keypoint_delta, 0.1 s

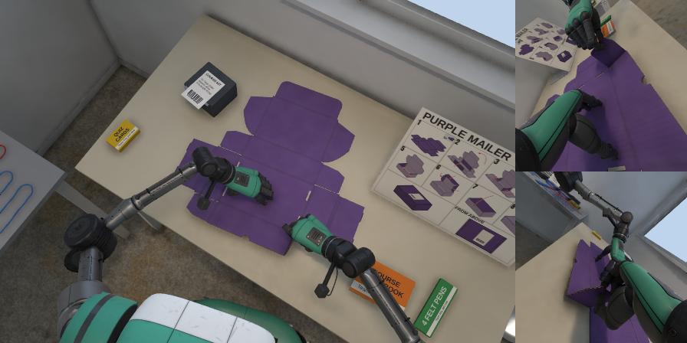R 83 1136 249, -25 94 24, -74 -35 58, 0, tips 17 36 105, 19 51 107, 6 45 63, -10 41 57, -22 41 51. L -39 1182 370, 2 100 2, -98 1 21, 91, tips 13 7 124, 20 -96 127, 3 -103 124, -12 -101 122, -28 -101 104. Base. Camera 1197, -1 93 36, 100 1 0

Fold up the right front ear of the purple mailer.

R511500529505500506505501506t502514493i503487490m500500500r500501499l500500500 L498516502512498494482501500t502490502i500500499m500505501r500500500l500500500 B500500500
